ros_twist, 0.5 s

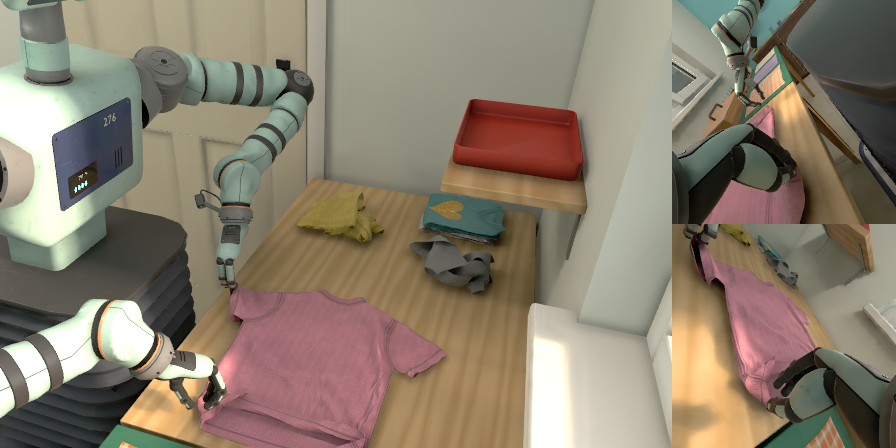R 357 -181 44, 0 0 -100, 83 56 0, 12, tips 12 27 105, 18 52 105, 3 52 105. L 275 90 56, 0 0 -100, -31 95 0, 0, tips 13 -38 102, 18 -45 104, 4 -45 104. Base. Camera 719 -689 723, -24 82 -52, 95 30 2

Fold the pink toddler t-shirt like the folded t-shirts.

right_twist: {linear: {x: 0.010, y: 0.017, z: -0.005}, angular: {x: -0.03, y: -0.04, z: 0.61}}
right_gripper: {position: 0.022}
right_thumb: {thumb_x: 0.002, thumb_y: -0.002, thumb_z: 0.000}
right_index: {index_x: 0.000, index_y: 0.002, index_z: 0.000}
right_middle: {middle_x: 0.000, middle_y: 0.003, middle_z: 0.000}
left_twist: {linear: {x: 0.000, y: 0.000, z: 0.000}, angular: {x: 0.00, y: 0.00, z: 0.00}}
left_gripper: {position: 0.000}
left_thumb: {thumb_x: 0.000, thumb_y: 0.000, thumb_z: 0.000}
left_index: {index_x: 0.000, index_y: 0.000, index_z: 0.000}
left_middle: {middle_x: 0.000, middle_y: 0.000, middle_z: 0.000}
cmd_vel: {linear: {x: 0.000, y: 0.000}, angular: {z: 0.000}}
